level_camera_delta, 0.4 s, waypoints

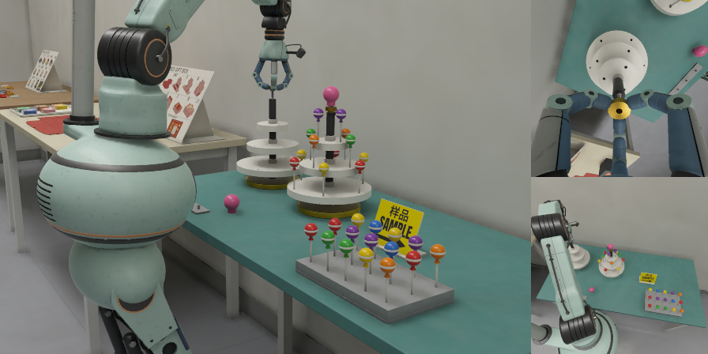R 21 211 1914, -3 100 -3, -85 -4 -52, 24, tips 0 -20 132, 17 9 131, -17 9 131. Base. Camera 499, 0 24 97, 100 0 0

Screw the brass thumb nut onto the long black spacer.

R500503500500500500485t500505498i494497497m507496495
